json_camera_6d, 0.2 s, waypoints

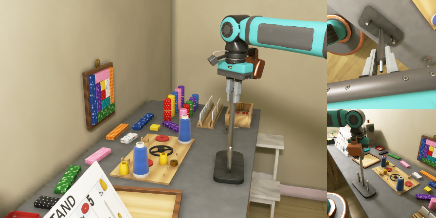R 229 -35 1129, 0 95 31, -60 -24 76, 17. Base. Camera 572, 0 -95 -31
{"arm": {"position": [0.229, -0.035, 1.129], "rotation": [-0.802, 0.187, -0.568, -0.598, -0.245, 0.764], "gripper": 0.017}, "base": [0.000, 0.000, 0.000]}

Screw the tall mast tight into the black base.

{"arm": {"position": [0.230, -0.036, 1.129], "rotation": [-0.937, -0.100, 0.334, 0.349, -0.282, 0.894], "gripper": 0.000}, "base": [0.000, 0.000, 0.000]}
